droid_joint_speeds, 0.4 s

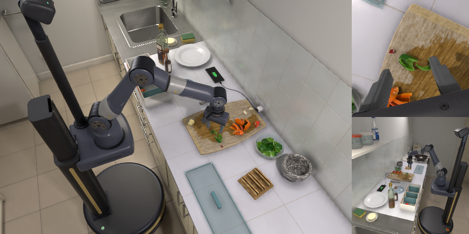R joints 24 45 65 0 70 -64, 556 -222 151, 1 0 -100, -64 77 0, 55. Torso joints 580. Base. Camera 118 -925 1226, 21 60 -77, 93 -37 -4

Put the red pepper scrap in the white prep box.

[0.15, 0.17, -0.28, 0.00, 0.09, 0.00, 0.50, 0.000, 0.000, 0.000, 0.000]
